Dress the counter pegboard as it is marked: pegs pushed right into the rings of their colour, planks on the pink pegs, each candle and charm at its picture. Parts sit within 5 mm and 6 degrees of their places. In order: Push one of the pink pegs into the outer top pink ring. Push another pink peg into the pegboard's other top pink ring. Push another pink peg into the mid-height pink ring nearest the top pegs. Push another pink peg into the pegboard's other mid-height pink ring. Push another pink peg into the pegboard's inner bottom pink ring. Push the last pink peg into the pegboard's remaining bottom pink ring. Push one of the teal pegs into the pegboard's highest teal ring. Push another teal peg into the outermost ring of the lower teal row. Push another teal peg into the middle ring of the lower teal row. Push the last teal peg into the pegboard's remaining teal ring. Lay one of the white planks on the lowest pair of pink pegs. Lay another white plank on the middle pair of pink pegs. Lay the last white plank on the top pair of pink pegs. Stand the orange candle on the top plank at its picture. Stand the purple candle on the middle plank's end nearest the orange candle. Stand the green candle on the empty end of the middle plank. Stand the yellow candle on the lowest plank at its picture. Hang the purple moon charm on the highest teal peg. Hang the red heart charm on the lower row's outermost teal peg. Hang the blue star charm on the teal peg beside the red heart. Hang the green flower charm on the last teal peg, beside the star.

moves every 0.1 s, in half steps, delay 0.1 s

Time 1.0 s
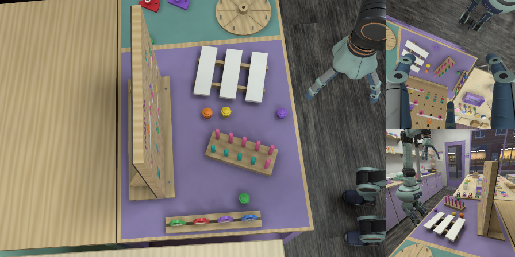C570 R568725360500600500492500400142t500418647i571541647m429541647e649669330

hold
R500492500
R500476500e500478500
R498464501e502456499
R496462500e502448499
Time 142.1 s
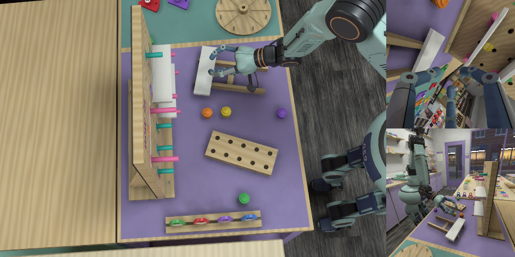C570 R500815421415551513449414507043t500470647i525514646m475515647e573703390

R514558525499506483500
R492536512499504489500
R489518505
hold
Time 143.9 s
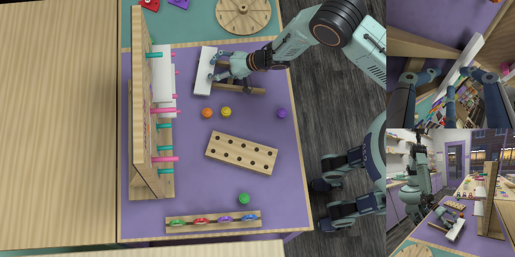C570 R496833428422561516440420509043t500470647i525514646m475515647e566715393

R476500505
R486498504
hold
hold
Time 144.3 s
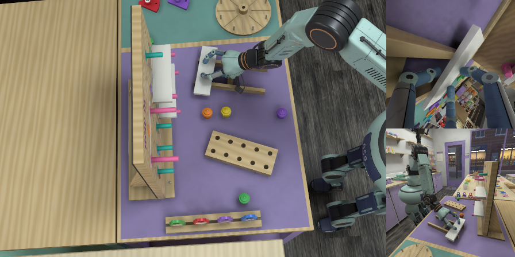C570 R490833429422561516440421509043t500470647i525514646m475515647e565717392

Rt500506500i495498500m505497500
Rt500512500i490495500m510494500
Rt500512500i490495500m510494500
Rt500507500i490494500m510494500
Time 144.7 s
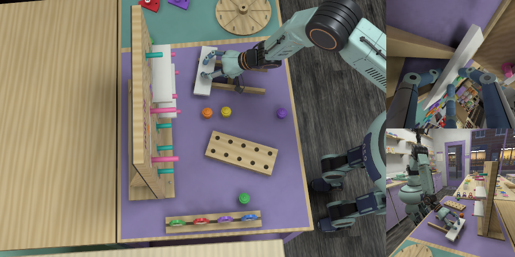C570 R490833429422561516440420509032t500477647i520513647m480513647e565717392

Rt500505497i495495496m506495496
Rt500514492i484488489m517488488
Rt500523486i474482479m526482479
Rt500523486i475482480m525482480
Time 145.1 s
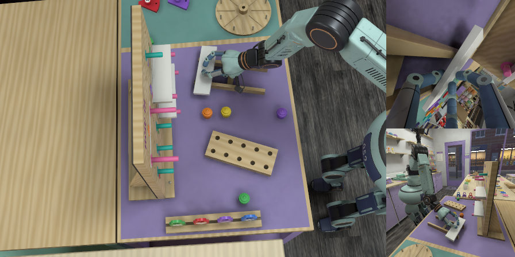C570 R490833429422560516441420509017t500482645i511511643m489511643e565717392

Rt500523487i481483485m519483485
hold
hold
R502490499499500507500
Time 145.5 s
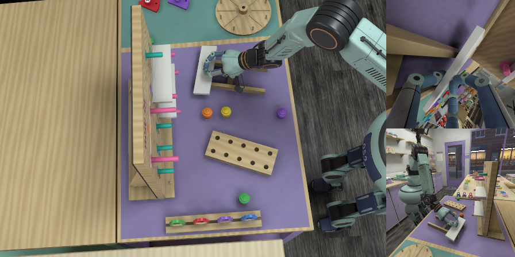C570 R490832429421560516441420509010t500484645i506510641m495510641e565717392

R501472497499500518500
R503452492501498522500t500521488i482483485m518483485
R503434483500496520500m518484484
R505420463501494517500
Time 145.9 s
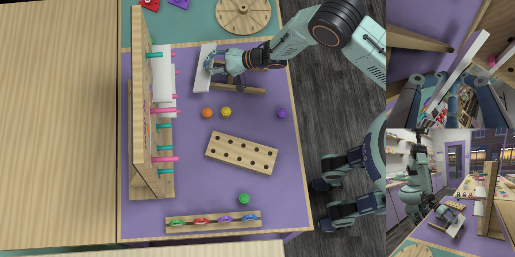C570 R490822427414548515453412509007t500486644i505509642m495509642e567713392

R505412440502494514500i482484484
R506410422501494513500
R507416415500494513500
R505418412501492513500
